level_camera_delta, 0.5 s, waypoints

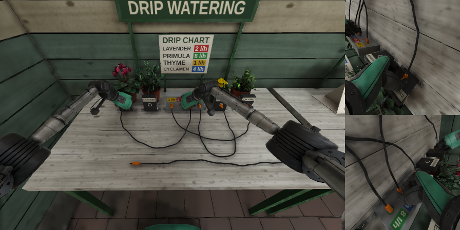R 101 476 569, 24 75 62, -94 35 -6, 1, tips 18 37 124, 16 59 125, 7 45 63, -10 43 56, -22 42 51. L -279 476 567, -35 71 61, -88 -47 5, 1, tips 16 -35 124, 16 -57 125, 7 -45 64, -10 -43 57, -22 -42 52. Base. Head 0 40. Camera 538, 0 69 72, 100 0 0

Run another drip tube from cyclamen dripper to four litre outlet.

R502500507500500500499t499513496i502486495r500500500l500500500 L498501506502501500499t500485495i503516494m500500500r500500500l500500500 B500500500
